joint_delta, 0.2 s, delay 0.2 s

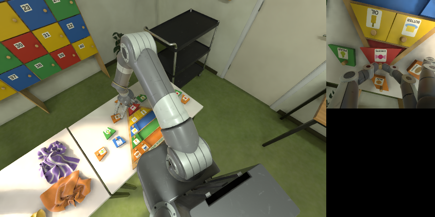R joints -1 57 13 97 -41 28 -86, 642 92 55, 12 -3 -99, -44 89 -8, 7, tips 0 -17 175, 30 117 164, 0 13 177, -30 120 160. Torso joints 840. Base. Camera 2 126 945, 47 -24 -85, -45 -89 0

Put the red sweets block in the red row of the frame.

R520474523503513543478493t500521490i500492506m500470484r500488508 B500500500
